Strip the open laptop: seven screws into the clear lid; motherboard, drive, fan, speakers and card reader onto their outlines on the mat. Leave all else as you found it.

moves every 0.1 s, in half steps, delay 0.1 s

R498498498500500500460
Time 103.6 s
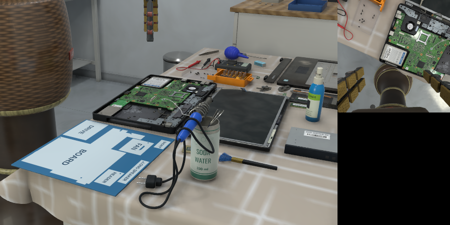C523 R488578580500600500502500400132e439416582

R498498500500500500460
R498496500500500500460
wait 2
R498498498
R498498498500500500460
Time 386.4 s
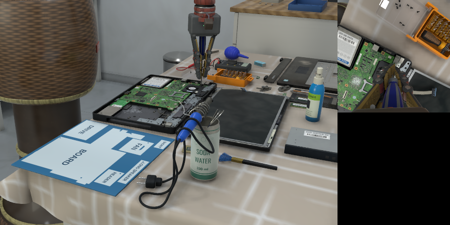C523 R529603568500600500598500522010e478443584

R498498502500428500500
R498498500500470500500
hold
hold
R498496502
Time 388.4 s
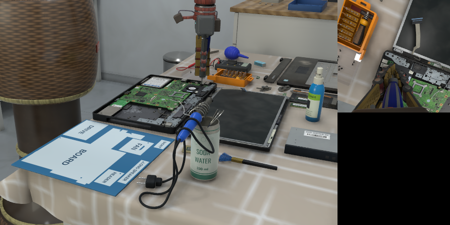C523 R529602567500600500491500400010e478443584

R496496500500610500500
R496498500500610500500
R496496500500610500500
R498496500500610500500
R498496500500610500500
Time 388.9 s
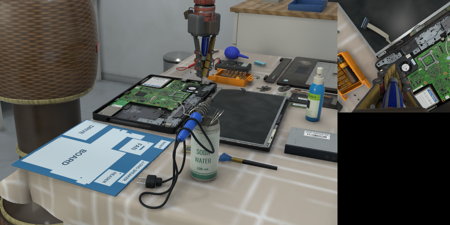C523 R529602567500600500413500450010e478443584

R496498502500612500500
R496496502498612500500
R496496502498610500500
R498496502500610500500
R498498504500610500500
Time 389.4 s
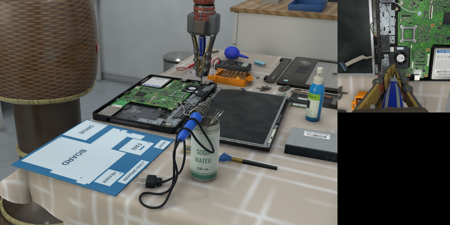C523 R529602567500600500410500543010e478443584

R498496502500610500500
R498496502500604500500
R498498502500568500500
R498500502500528500500
R498500502
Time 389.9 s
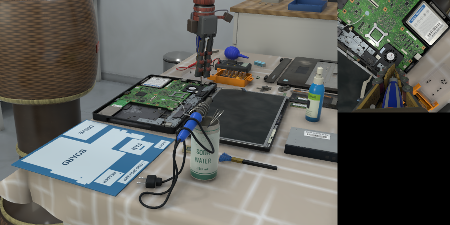C523 R529602567500600500467500594010e478443584

R498500502500492500500
R498498500500454500500
R498498500500412500500
R498498500500386498500
R498498500500380498500
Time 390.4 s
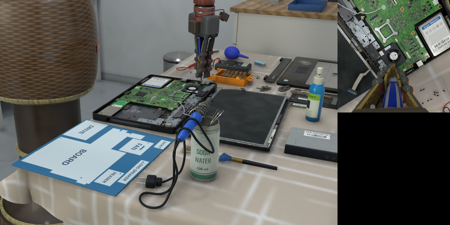C523 R529603567500600500425500567010e478443584

R498498500500380500500
R500498500500380500500
R500498500500380500500
R500498500500380500500
R500498500500380500500
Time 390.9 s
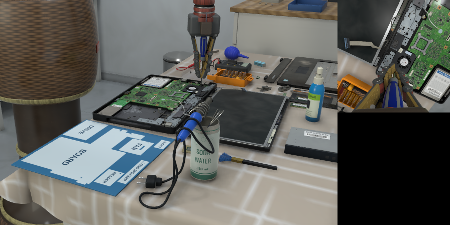C523 R529603567500600500405500469010e478443584

R500498500500388500500
R500498502500426500500
hold
hold
hold
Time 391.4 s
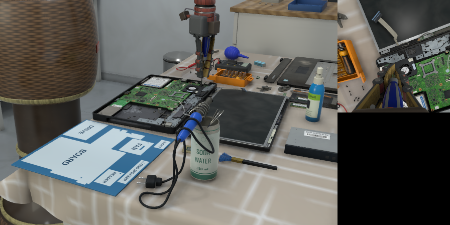C523 R529603567500600500435500424010e478443584

R498498500500454498500
R500498502500406498500
R500498502500382500500
R500498502500380500500
R498498502500380500500
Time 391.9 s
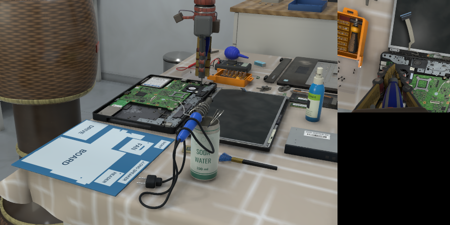C523 R529603567500600500501500400010e478444584

R498498502500380498500
R498498502500380500500
R498498502500388500500
R498498502500426500500
hold
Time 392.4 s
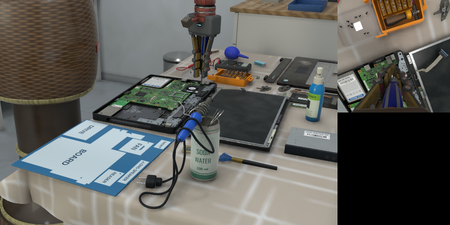C523 R529602567500600500581500441010e478443584

hold
hold
R498498502500454500500
R498498502500408500500
R498498502500382500500
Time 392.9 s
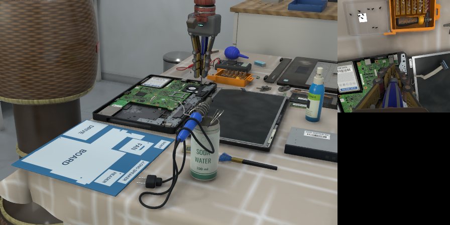C523 R529602568500600500595500470010e478443584

R496498502500380498500
R496498502500380498500
R496498500500388500500
R498498500500426500500
hold
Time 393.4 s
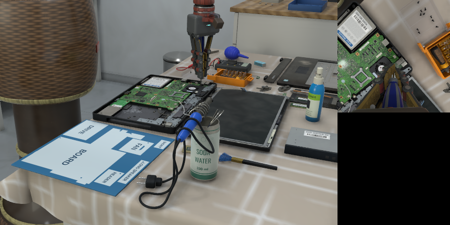C523 R529602568500600500583500556010e478443584

hold
R500498502500500500500
hold
hold
R498498500
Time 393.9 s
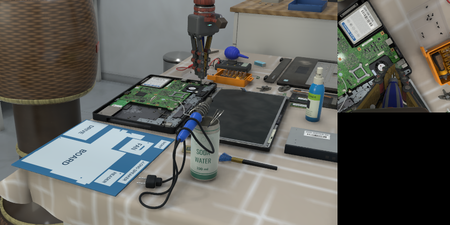C523 R529602568500600500579500561010e478443584

hold
hold
hold
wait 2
R500496502
R500494502500508500500
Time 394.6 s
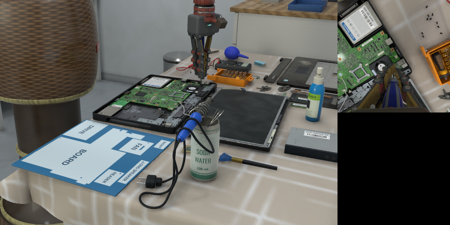C523 R529602568500600500580500561010e478443584

R500492500500548500500
R500492500500590500500
R500494500500614500500
R500496500498618500500
R500498500498620500500
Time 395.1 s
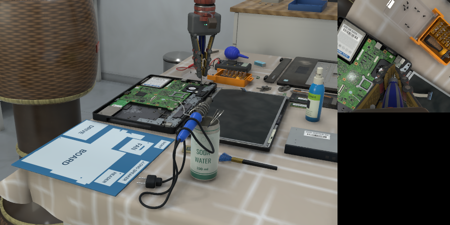C523 R529602568500600500599500514010e478443584

R500498500500620500500
R498496500500620500500
R498496500500620500500
R498496500500620500500
R498496500500620500500
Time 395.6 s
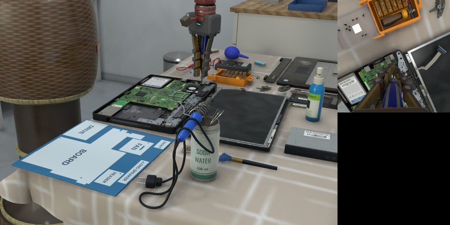C523 R529602567500600500553500415010e478443584

R498496500500620500500
R498496500500612500500
R498496500500572500500
R498496500500530500500
hold
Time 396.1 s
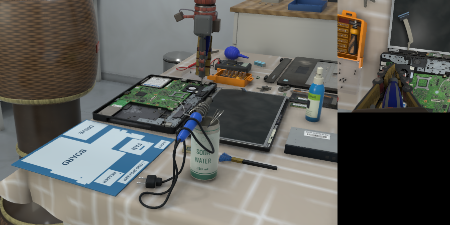C523 R529602567500600500473500404010e478443584

hold
R498498500
R498500500
hold
R498500502
hold
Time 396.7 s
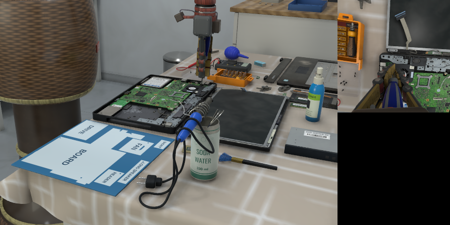C523 R529602567500600500471500404010e478444584

R496500502500494500500
R498500502500454500500
R498500502500410500500
R498500502500386500500
R496500504500380500500
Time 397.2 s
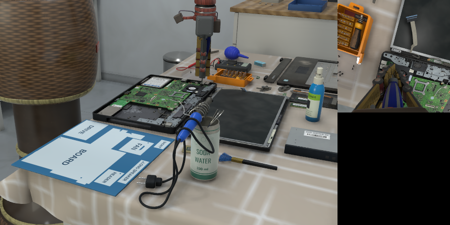C523 R530602567500600500511500401010e478444584

R496500504500380500500
R496498504500378500500
R496500502500378500500
R496500502500378500500
R496500502500380500500
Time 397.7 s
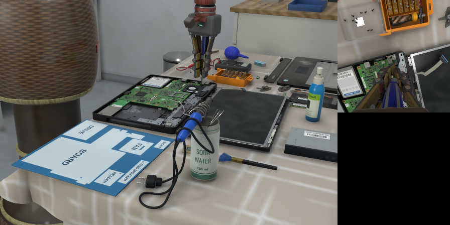C523 R529602567500600500587500450010e478444584

R496500502500388500500
R496500502500426500500
hold
R496500502500494500500
hold
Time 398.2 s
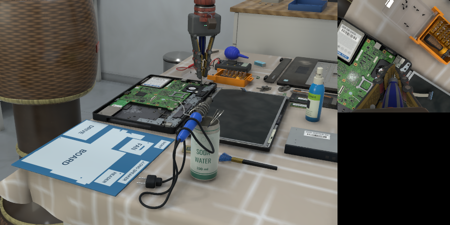C523 R529602568500600500597500522010e478443584

hold
R496496502
R498494500500508500500
R500492500500548500500
R500492500500590500500
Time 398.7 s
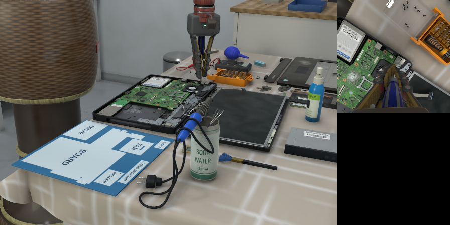C523 R529602568500600500598500521010e478443584

R500494500500614500500
R500496500500618500500
R500498500500620500500
R498496500500620500500
R498496500500620500500
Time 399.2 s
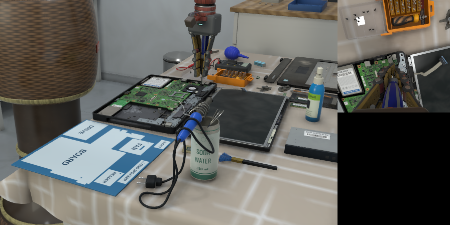C523 R529602567500600500569500428010e478443584

R498496500500620500500
R498498500500620500500
R498496498500620500500
R498496498500620500500
R496496500500620500500
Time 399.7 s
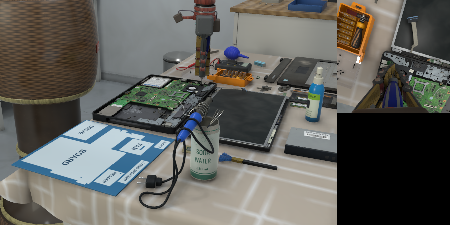C523 R529602567500600500472500404010e477443584

R496496500500620500500
R496496500500620500500
R498496500500620500500
R498496502500618500500
R498496502500618500500
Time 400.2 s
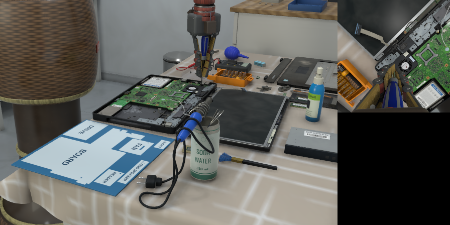C523 R529602567500600500406501466010e477443583

R496496502500612500500
R496498502500574500500
R498496502498530500500
hold
R500496502500500500500
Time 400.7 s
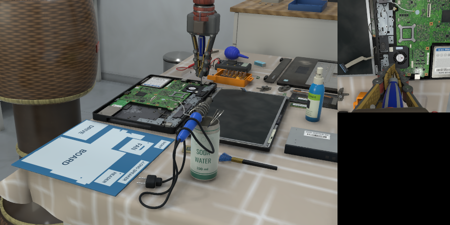C523 R529602567500600500408501538010e477443584

hold
hold
R498496500
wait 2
R498498500
hold
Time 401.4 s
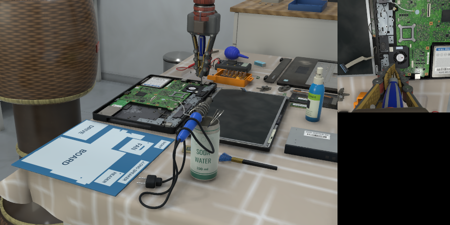C523 R529602567500600500408500539010e477443584

R498500502
hold
R496500502
hold
hold
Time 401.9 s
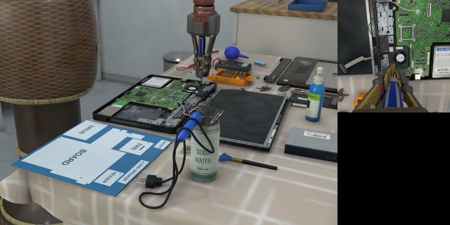C523 R529602567500600500408500539010e477443584

hold
hold
R500498500500454500500
R500498500500408500500
R500498500500384500500
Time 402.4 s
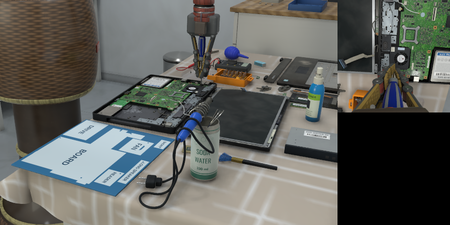C523 R529602567500600500400500509010e478443583

R500498502500382500500
R500498502500380500500
R498498502500380500500
R498498502500380500500
R498498502500388500500
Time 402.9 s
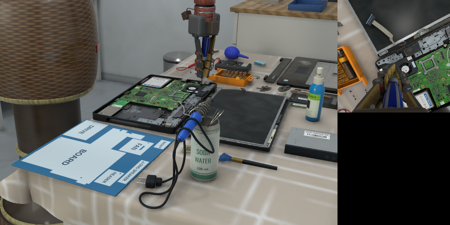C523 R529602567500600500441500419010e478443584

R498498502500426500500
hold
R498498502500494500500
hold
hold
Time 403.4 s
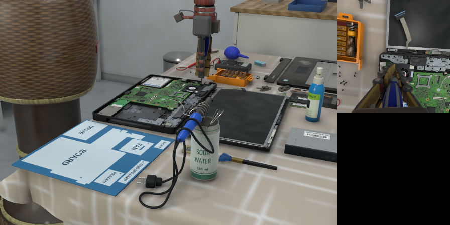C523 R529602567500600500471500404010e478443584

R498498502500454500500
R498498502500408500500
R498498502500382500500
R498498502500382500500
R498498502500380500500
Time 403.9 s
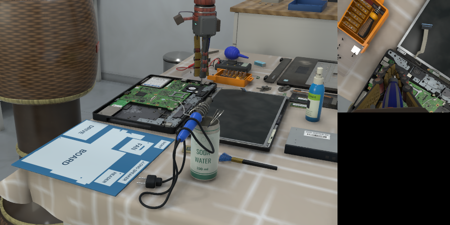C523 R529602567500600500532500405010e478443584

R498498502500380500500
R498498502500380500500
R498498502500380500500
R498498502500380500500
R498498502500388500500
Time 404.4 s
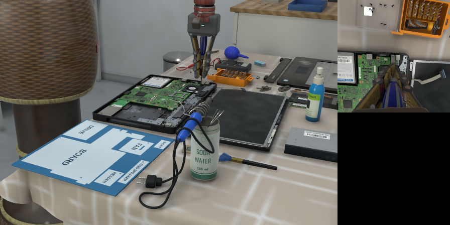C523 R529602567500600500600500490010e478443584

R498498502500426500500
hold
hold
hold
hold
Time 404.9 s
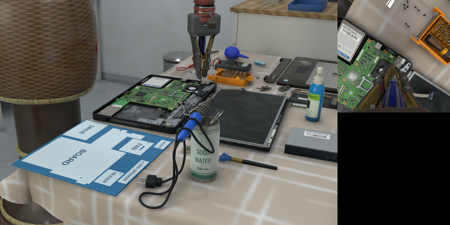C523 R529602568500600500597500523010e478443584

R500496500
R500494500500508498500
R500492500500542498500
R500494500500582500500
R500496500500604500500
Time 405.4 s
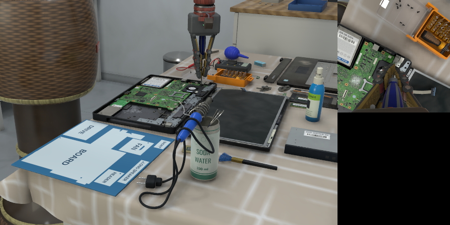C523 R529602567500600500600500495010e477443584

R500496500500610500500
R500496500500610500500
R498496500500610500500
R498496500500610500500
R498496500500610500500
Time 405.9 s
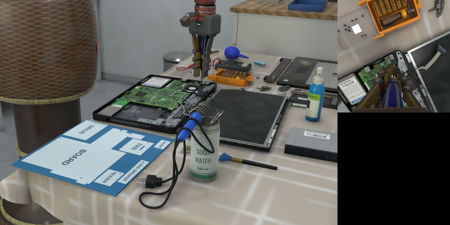C523 R529602567500600500561500421010e478443584

R498496500500608500500
R498498500500608500500
R498496500500610500500
R498496500500610500500
R496496500500610500500
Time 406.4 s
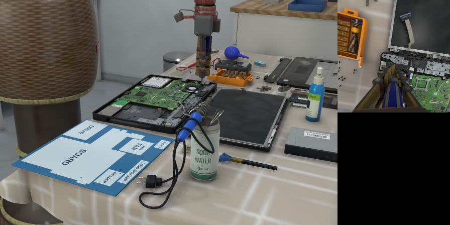C523 R529602567500600500462500408010e478443584

R496496500500610500500
R496496500500610500500
R498496502500610500500
R496498502500610500500
R496498502498610500500
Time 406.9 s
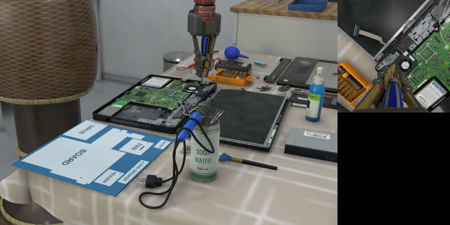C523 R529602567500600500402500479010e477443584

R496496502498610500500
R498496502500610500500
R498496502500610500500
R498496502500610500500
R498496502500608500500
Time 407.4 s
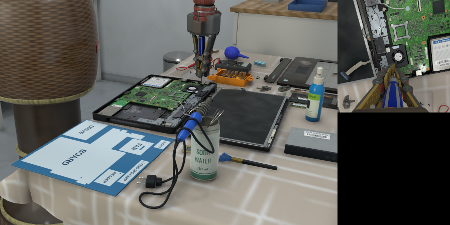C523 R529602567500600500421500561010e477443584

R498498502500602500500
R498500502498566500500
R498500502498528500500
hold
R498498502500492500500
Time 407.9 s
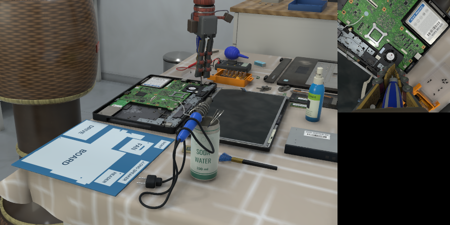C523 R529602567500600500467500594010e477443584

R498498500500454500500
R498498500500410500500
R498498500500386500500
R498498500500380500500
R500498500502380500500
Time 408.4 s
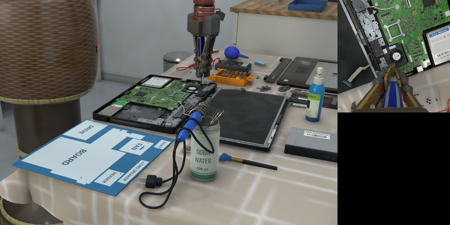C523 R529602567500600499413500549010e477443584

R500498500502380500500
R500498500500380500500
R500498500500388500500
R498498500500428500500
R498498500500470500500
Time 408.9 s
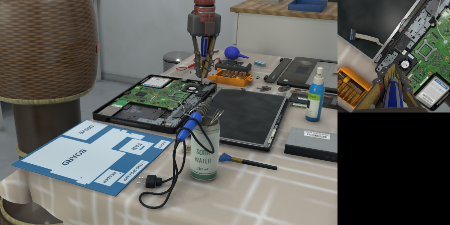C523 R529602567500600500407500462010e478443584

hold
hold
R498498502500454500500
R498498502500408500500
R500498502500384500500
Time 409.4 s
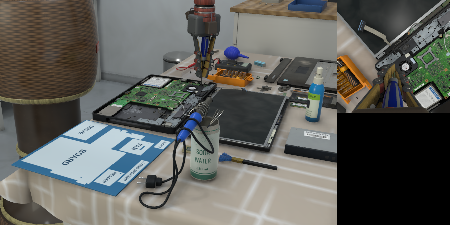C523 R529602567500600500420500440010e478443584

R500498502500382500500
R500498502500380500500
R498498502500380500500
R498498502500380500500
R498498502500388500500
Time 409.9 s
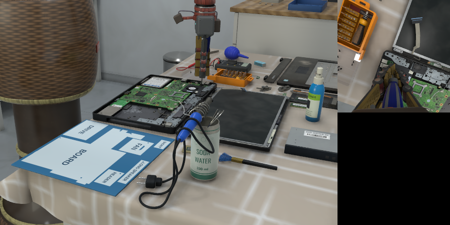C523 R529602567500600500511500401010e478443584

R498498502500426500500
hold
R498498500500494500500
hold
hold
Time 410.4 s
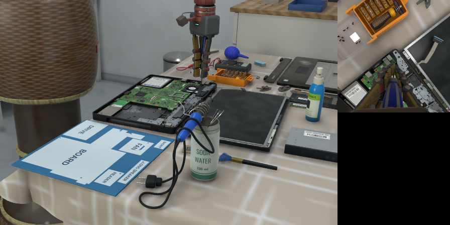C523 R529602567500600500552500415010e478443584

hold
R500498502500454500500
R500498502500408500500
R498498504500382500500
R498498504500380498500
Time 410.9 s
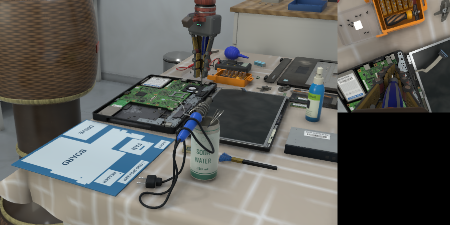C523 R529602567500600500581500442010e478444584

R496498502500380500500
R496498502500380500500
R498498502500380500500
R498498502502388500500
R498498502502426500500
